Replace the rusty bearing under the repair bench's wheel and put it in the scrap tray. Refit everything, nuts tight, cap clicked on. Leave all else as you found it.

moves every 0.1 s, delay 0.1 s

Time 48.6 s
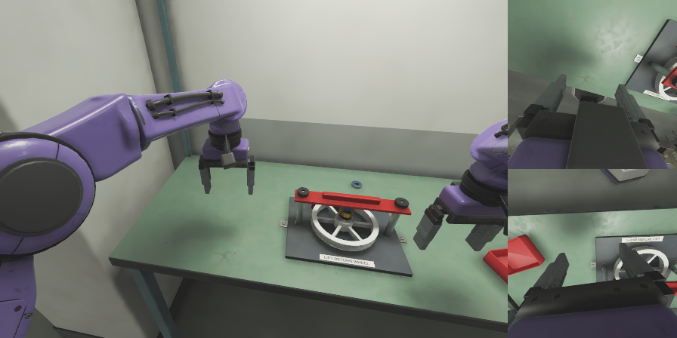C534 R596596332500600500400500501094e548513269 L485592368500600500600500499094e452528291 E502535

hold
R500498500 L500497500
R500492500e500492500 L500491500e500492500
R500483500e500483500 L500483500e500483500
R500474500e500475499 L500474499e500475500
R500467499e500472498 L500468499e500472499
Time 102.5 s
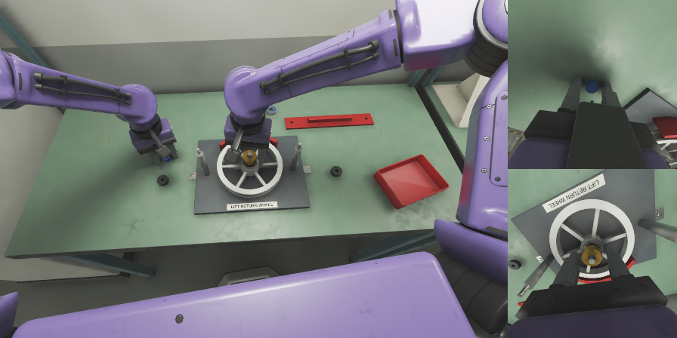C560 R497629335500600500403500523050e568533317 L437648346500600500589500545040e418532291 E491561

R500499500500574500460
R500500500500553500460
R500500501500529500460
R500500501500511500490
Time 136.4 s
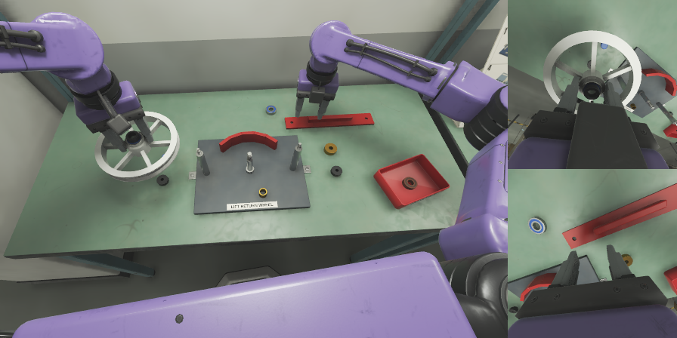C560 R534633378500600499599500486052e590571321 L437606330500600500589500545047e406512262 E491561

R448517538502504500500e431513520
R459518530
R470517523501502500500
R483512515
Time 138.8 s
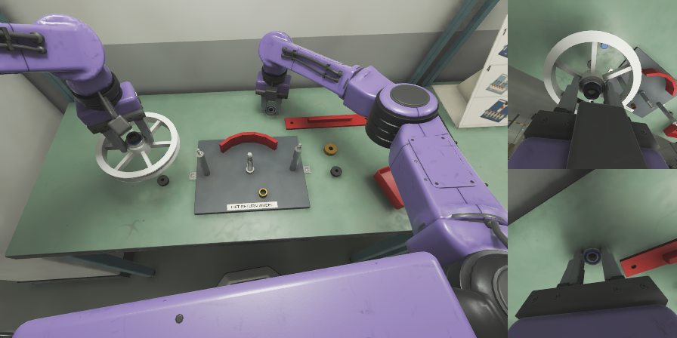C560 R514648392500600500598500481034e564579327 L437607330500600500589500545047e406513262 E491561

R493467475e526484498
R489462461e531482497
R485462448
R483463439
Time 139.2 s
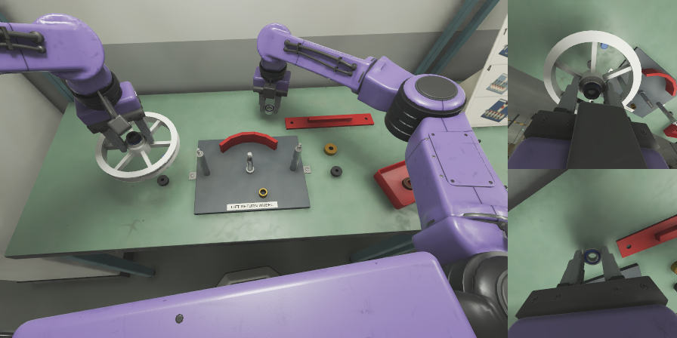C560 R511638384500600501598500481034e571575326 L437607330500600500589500545047e406513262 E491561

R481466433
R481469430e520476494
R481472429e514481495
R481476431
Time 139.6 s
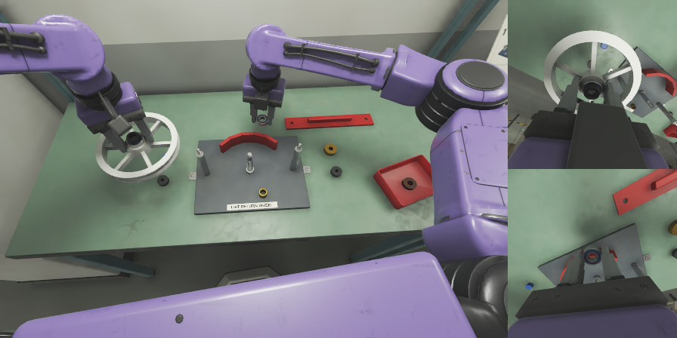C560 R505627363500600501598500481034e580567325 L437607330500600500589500545047e406513263 E491561

R482480436
R484486444
R487493454
R490499464
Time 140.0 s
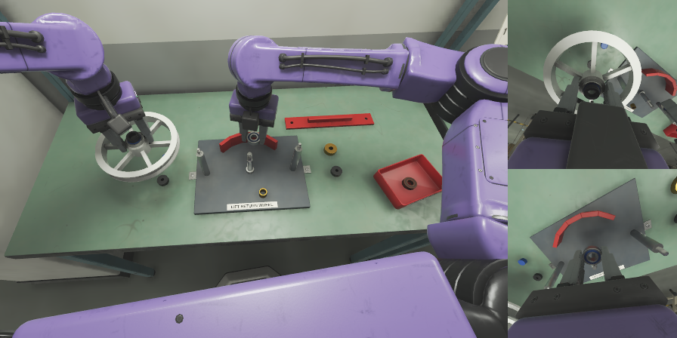C560 R499620341500600501598500481034e581559324 L437606330500600500589500545047e406513263 E491561

R494502478
R497501489
hold
hold
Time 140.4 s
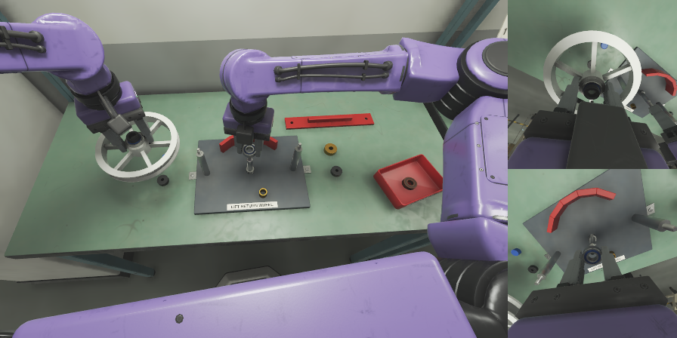C560 R498621335500600500598500481034e580558324 L437606330500600500589500545047e406513262 E491561

R500500499
hold
R500501500e500506501
R500503500e500506501
R500506500
R500509500
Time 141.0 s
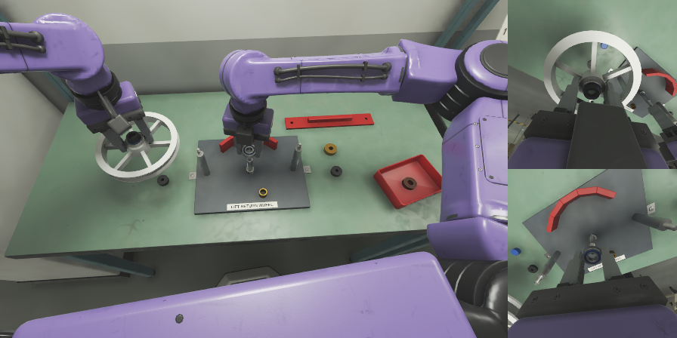C560 R498622335500600500598500481034e580560324 L437607330500600500589500545047e406513262 E491561

R500515500
R500522499
R500528499
R500531500e499519502
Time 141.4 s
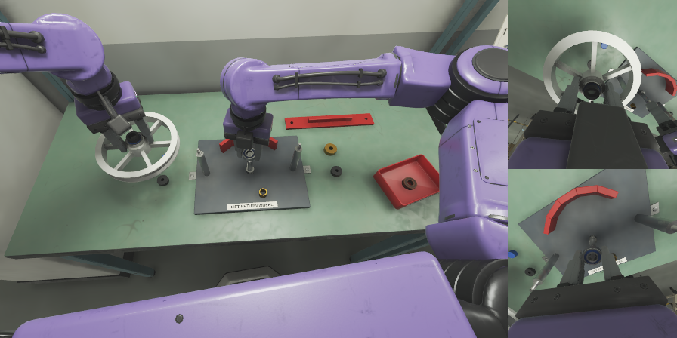C560 R498626335500600500598500481034e580562324 L437607330500600500589500545047e406513262 E491561

R500533500
R500534500
R500530500
R500521499
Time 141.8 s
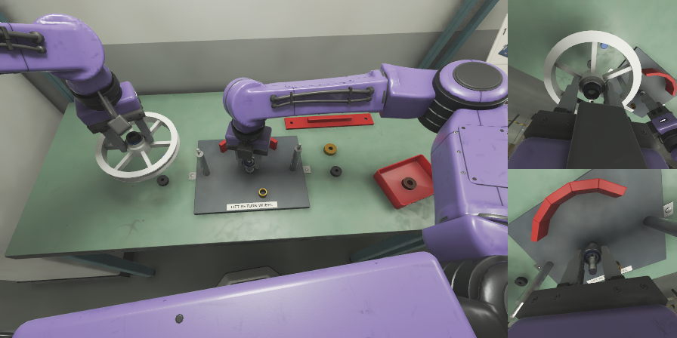C560 R498638335500600500598500481034e579569325 L437607330500600500589500545047e406513262 E491561

R500512499
hold
R500502500
hold
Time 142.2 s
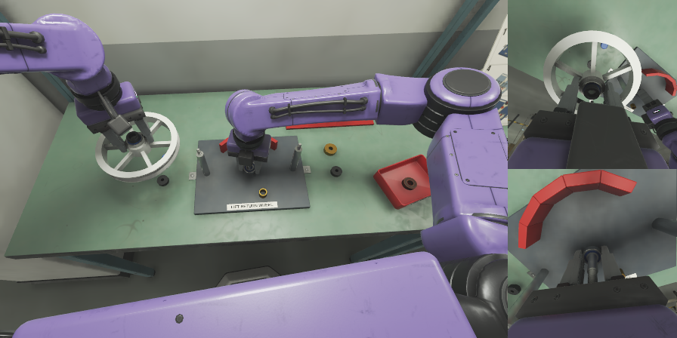C560 R498642335500600500598500482034e579570325 L437607330500600500589500545047e406513263 E491561

hold
hold
R500501500500500500518
hold
hold
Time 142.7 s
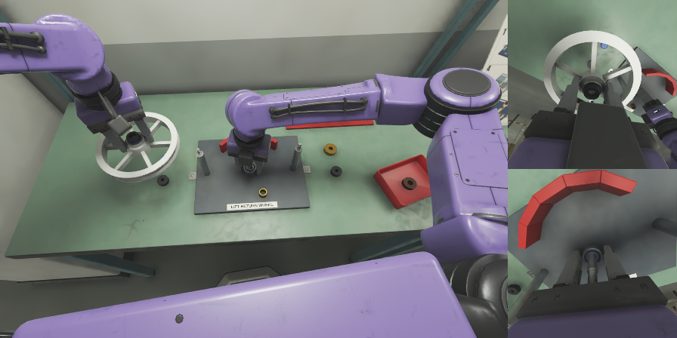C560 R498642335500600500598500482052e579571325 L437607330500600500589500545047e406513263 E491561

hold
R500493499
R500481499e503492499
R500466500e502485499
R500455500e503478498
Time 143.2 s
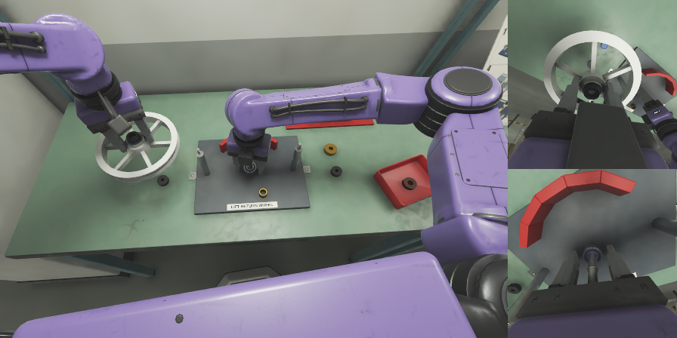C560 R498639335500600500598500481052e580568325 L437606330500600500589500545047e406513262 E491561

R500452499e504473497
R500456499e502475497
R503465493e505480496
R508475484e510485495
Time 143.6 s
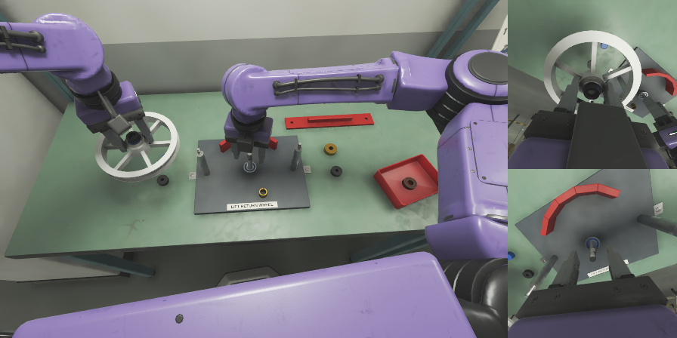C560 R498624335500600500598500481052e581560324 L437606330500600500589500545047e406513262 E491561

R514490471500500500488e515493494
R520506460
R521523458
R518535464
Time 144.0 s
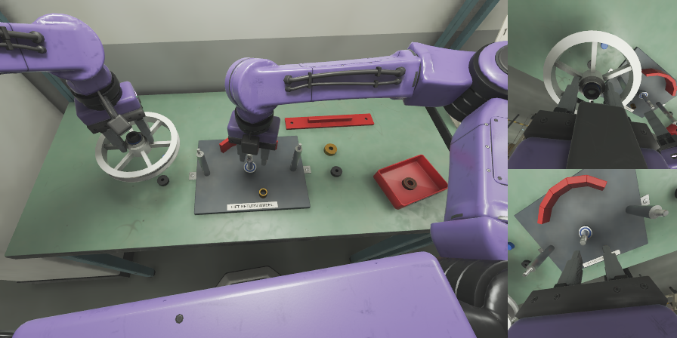C560 R501621327500600501598500481040e585559322 L437607330500600500589500545047e406513263 E491561

R512540475
R506538486e503521501
R503529493e502519501
R501517497
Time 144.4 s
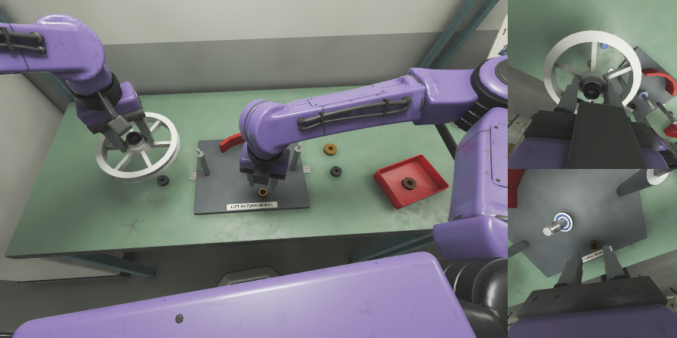C560 R506634318500600500598500481040e589565322 L437607330500600500589500545047e406513262 E491561

hold
hold
hold
hold
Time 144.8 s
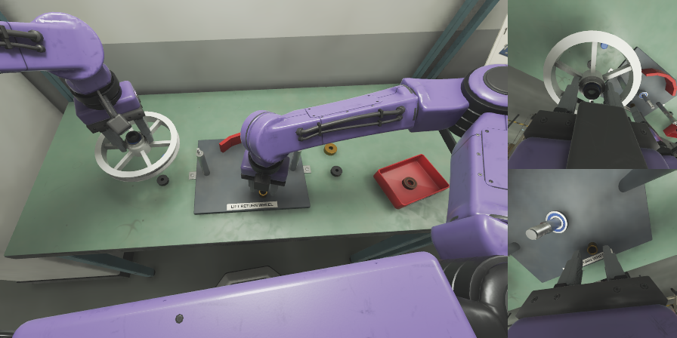C560 R506637317500600500598500481040e589566322 L437606330500600500589500545047e406513262 E491561

R500507500
R500514500
R500519499
R500518499
R500514499
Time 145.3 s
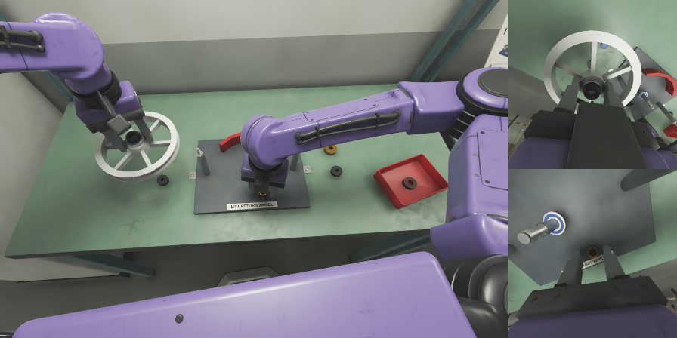C560 R506641317500600500598500481040e588569322 L437606330500600500589500545047e406513262 E491561

R501510500
hold
R501503500500500500460
R500501500
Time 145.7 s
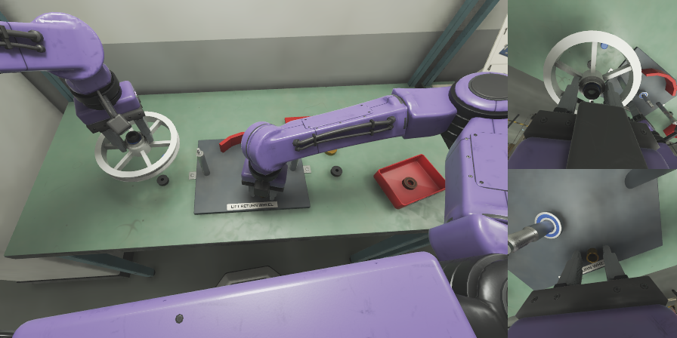C560 R507644317500600500598500481034e588570322 L437606330500600500589500545047e406513262 E491561

R500500500
hold
R500497500
R499485501
R498468503e501484499
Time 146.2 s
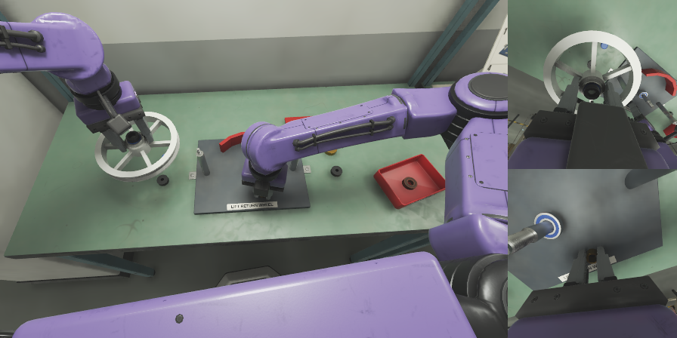C560 R507643317500600500598500481020e588569322 L437606330500600500589500545047e406513262 E491561

R495449511e499476499
R491438520
R485441532
R480453539
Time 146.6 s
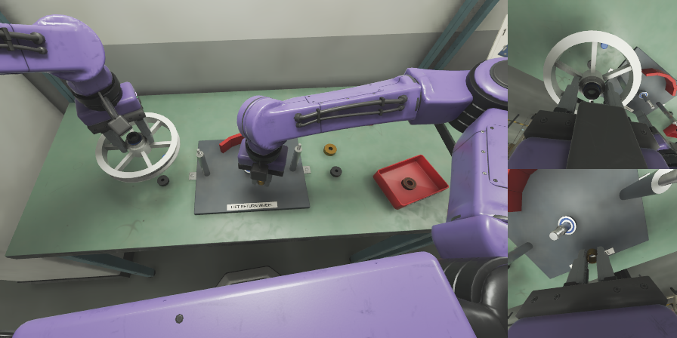C560 R504629322500600500598500481020e588564322 L437607330500600500589500545047e406513263 E491561

R480475538e481490505
R484493533e481502506
R490502521
hold
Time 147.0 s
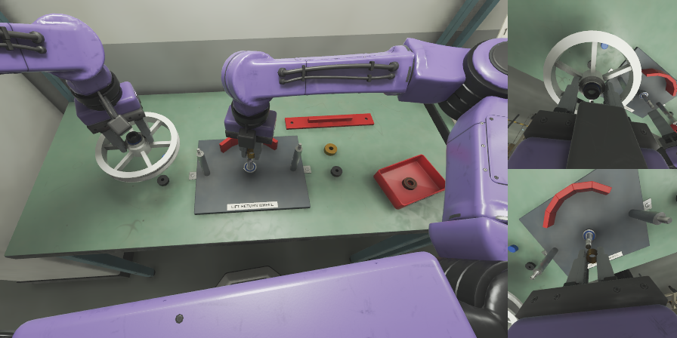C560 R498620334500600500598500482020e581558324 L437606330500600500589500545047e406513262 E491561

hold
hold
hold
hold
R500503500
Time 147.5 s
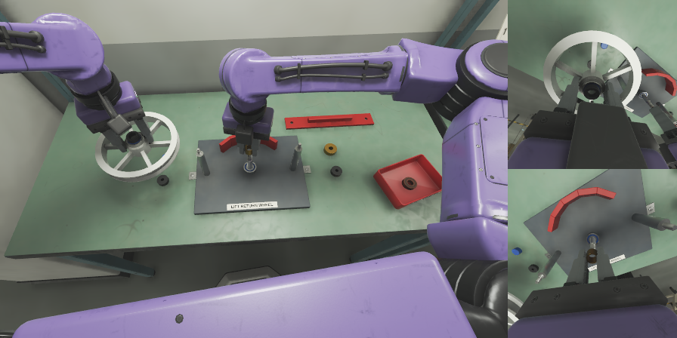C560 R498620335500600500598500481020e581559324 L437606330500600500589500545047e406513262 E491561

R501505499
R501508499
R500511499
R500516500
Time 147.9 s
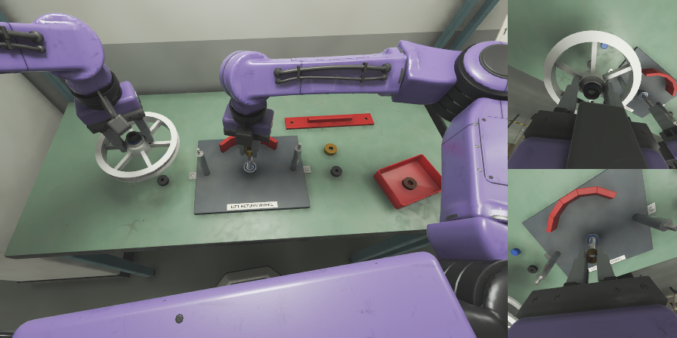C560 R498622335500600500598500481020e581560324 L437606330500600500589500545047e406513262 E491561

R500522500
R500526500
R500527500e499518502
R500527500
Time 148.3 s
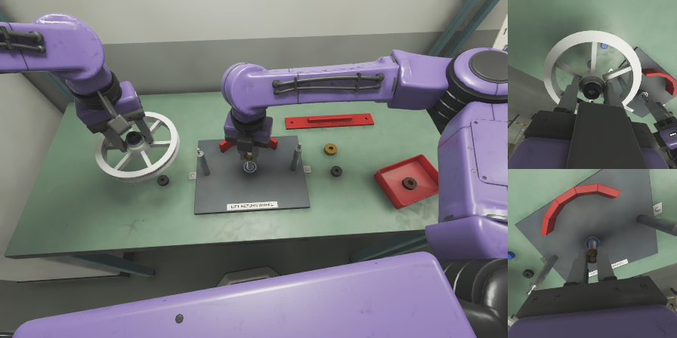C560 R498629335500600500598500481020e580564325 L437606330500600500589500545047e406513262 E491561

R500527500
R500522500
R500515500
R500508500
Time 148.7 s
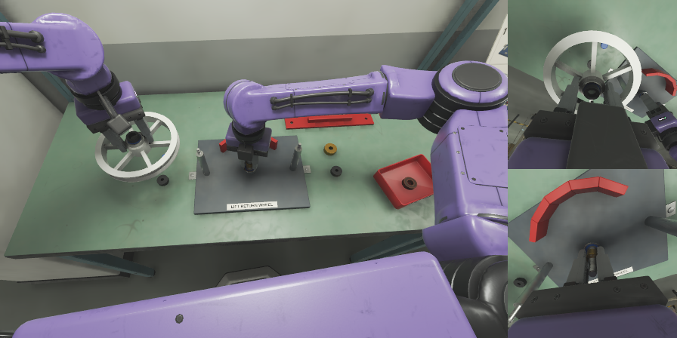C560 R498638335500600500598500481020e580568325 L437606330500600500589500545047e406513262 E491561

hold
hold
hold
R500501500500500500520
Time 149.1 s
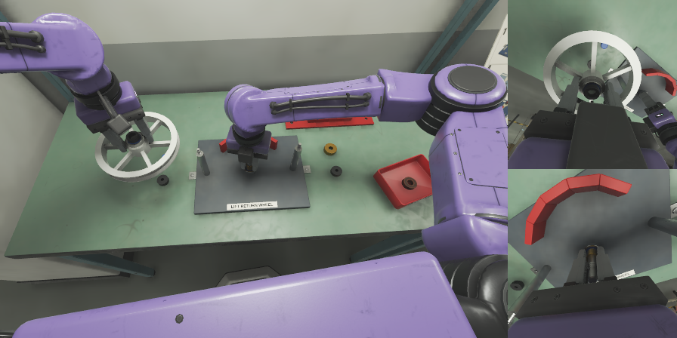C560 R498639335500600500598500481020e580569325 L437606330500600500589500545047e406513263 E491561

hold
hold
hold
R500493499
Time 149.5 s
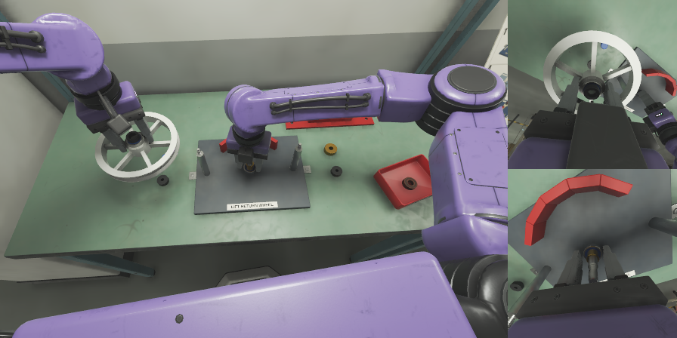C560 R498639335500600500598500481040e580569325 L437606330500600500589500545047e406513262 E491561

R500480499
R500466500e504482498 L503494500
R500453500e504476497 L506486500
R503449500500499500500e505475496 L515481500
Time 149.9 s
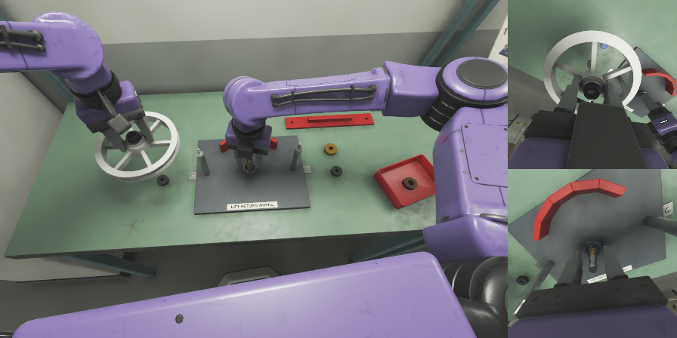C560 R498630335500600500598500481040e580564324 L437605330500600500589500545047e407512262 E491561

R507450501500497500500e506476495 L527480501
R519458505500492500500e516482492 L540485502
R535466510499486500500e531490487 L550490503
R552475516499479500512e543500482 L557495504
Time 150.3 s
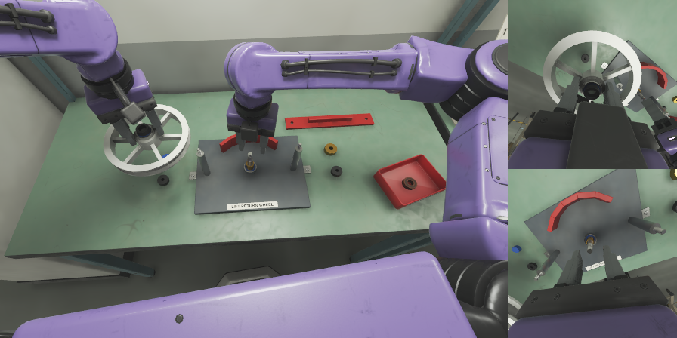C560 R503615337500600500599500489040e586558322 L448600331500600500589500545047e413510264 E491561

R564483520500473500500e552508476 L561499503
R571492522500469500500e553514472 L563502503
R574501522500466499500e551519469 L563505503
R574511522500464499500e547523467 L562509503
